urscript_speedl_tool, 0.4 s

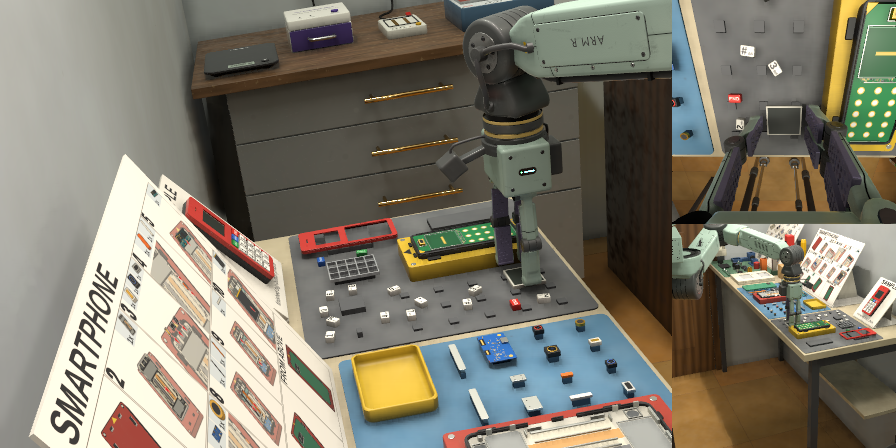R 148 468 922, 0 100 0, -11 0 99, 49. Base. Camera 1259, -6 39 92, 99 14 0

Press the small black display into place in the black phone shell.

speedl(in_tool([0.000, -0.001, 0.013, 0.00, 0.00, 0.00]), a=5)
rq_move(151)
set_base([0.000, 0.000, 0.000])
